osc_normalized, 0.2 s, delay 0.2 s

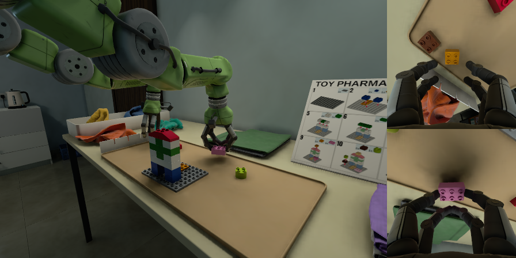R 605 -34 812, 21 11 -97, -48 88 0, 40, tips 18 -27 146, 18 29 146, -18 5 145, -18 -4 145. L 510 293 817, -10 10 -99, -70 -72 0, 54, tips 18 35 147, 18 -35 146, -18 -35 147, -18 34 147. Base. Camera 118 -455 1031, 63 74 -24, 75 -66 -3

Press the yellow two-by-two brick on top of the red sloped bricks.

[-0.053, 0.021, 0.001, -0.003, -0.002, 0.234, 0.60, 0.000, 0.000, 0.000, 0.000, 0.000, 0.000, 0.000, 0.000, 0.000, 0.000, 0.000, 0.000, 0.000, 0.000, 0.000, 0.000, 0.000, 0.000, 0.14, 0.000, 0.000, 0.000, 0.000, 0.000, 0.000, 0.000, 0.000, 0.000, 0.000, 0.000, 0.000, 0.000, 0.000, 0.000]
